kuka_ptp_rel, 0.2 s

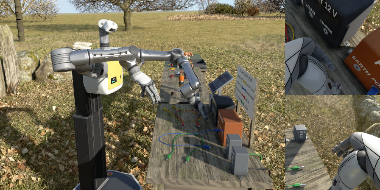R joints 76 101 -61 129 -106 72 -89, 502 -343 375, 13 21 -97, 84 -54 0, 104, tips 9 -10 133, 25 112 135, 7 113 135, -11 113 131. L joints 81 43 -97 84 -125 63 -6, 720 151 104, 52 -42 -74, -13 -90 41, 17, tips 15 -28 134, 16 -74 135, 7 -47 80, -11 -43 72. Torso joints 786. Base. Camera 974 -1635 812, -36 89 -29, 93 37 -2

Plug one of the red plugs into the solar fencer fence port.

R: PTP_REL {A1 -0.02, A2 -0.01, A3 -0.01, A4 -0.05, A5 0.00, A6 -0.03, A7 -0.04}
L: PTP_REL {A1 0.37, A2 3.56, A3 -2.00, A4 4.21, A5 -3.20, A6 -2.86, A7 -4.54}
